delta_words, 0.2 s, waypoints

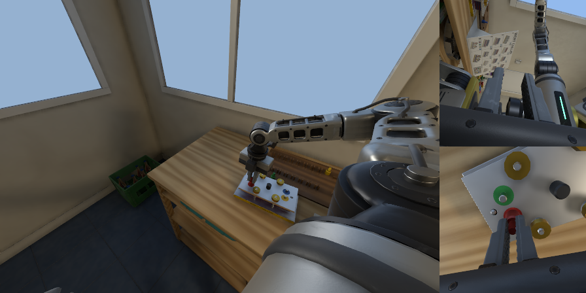R 128 446 394, 0 100 0, 78 0 -63, 10. L -251 323 40, 92 0 40, 0 -100 -1, 25. Base. Camera 1324, 0 59 81, 100 0 0

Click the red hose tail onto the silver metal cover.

R up 4 open 12 L near 1 B500500500
